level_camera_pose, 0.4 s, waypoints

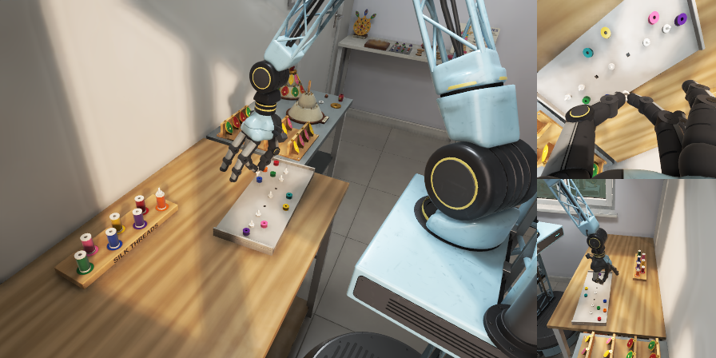R 5 583 887, -6 100 -4, -84 -7 -54, 0, tips 0 -14 175, 30 99 174, 0 10 178, -30 100 175. Camera 713, 4 58 81, 100 -6 0
R501646472494600496416493446000t500500500i500500500m500500500r500500500

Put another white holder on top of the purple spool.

R479646460493600496416492446000t500509496i500496502m500486494r500497501
